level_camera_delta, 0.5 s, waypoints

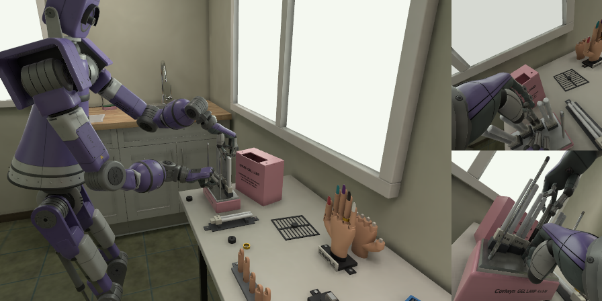R -27 547 1110, 66 75 3, 75 -65 -11, 0, tips 21 44 80, 17 51 125, 6 44 74, -10 40 66. L 9 409 1096, 7 97 -22, -95 0 -32, 0, tips 11 -39 123, 26 -51 123, 2 -59 125, -10 -41 62. Base. Camera 607, 0 33 94, 100 0 0

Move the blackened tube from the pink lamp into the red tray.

R499509500499500501500t500500501i501493497m500500500r500500500 L501489504500499501499t511465481i493514493m503522488r500499495 B500500500
